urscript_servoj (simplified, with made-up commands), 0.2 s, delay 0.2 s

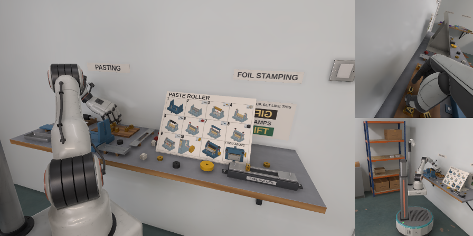R joints -63 46 62 -77 107 114, 536 516 41, 38 9 -92, 35 -94 6, 22, tips 22 36 176, 22 97 178, 9 62 105, -14 57 94, -30 56 84. Torso joints 355. Base. Camera -119 -447 452, 76 56 -33, 60 -80 2
servoj([-1.0965, 0.8088, 1.0868, -1.3474, 1.8668, 1.9847])
rq_move(214)
set_thumb([0.022, 0.036, 0.176])
set_index([0.022, 0.097, 0.178])
set_middle([0.009, 0.062, 0.105])
set_ring([-0.014, 0.057, 0.094])
set_little([-0.030, 0.056, 0.084])
set_torso([0.355])
set_base([0.000, 0.000, 0.0000])

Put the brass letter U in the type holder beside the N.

servoj([-1.0967, 0.8083, 1.0919, -1.3440, 1.8604, 1.9906])
rq_move(221)
set_thumb([0.022, 0.040, 0.176])
set_index([0.022, 0.092, 0.178])
